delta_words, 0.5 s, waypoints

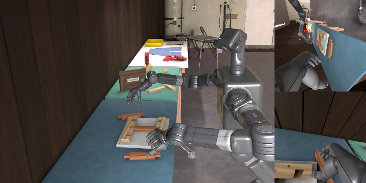R -53 713 1761, -19 94 -30, -86 -2 51, 56, tips 15 12 125, 21 83 125, 4 83 125, -12 83 121, -28 86 109. L 34 650 1062, -72 67 19, -26 0 -97, 62, tips 15 -8 125, 21 -85 125, 4 -86 126, -12 -85 122, -28 -87 109. Base. Camera 842, -1 34 94, 100 4 0

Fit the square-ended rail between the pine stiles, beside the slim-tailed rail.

R left 26 down 8 away 34 tipaway 1 cw 34 tipright 2 close 1t500500500i500499500m500500500r500500500l500500500 L right 0 close 1t500500500i500499500m500499500r500500500l500500500
